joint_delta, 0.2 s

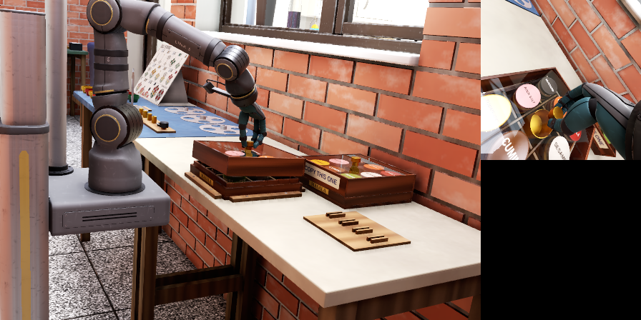R joints 39 -13 -3 124 34 55 -77, 350 -149 905, -6 -3 -100, 95 30 -7, 17, tips 13 24 104, 18 55 105, 4 52 105. Torso joints 399. Base. Camera -254 -1232 1175, 46 85 -25, 89 -45 9

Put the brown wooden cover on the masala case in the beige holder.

R500502498505501494494485t501514496i499490497m500496498 B500500500
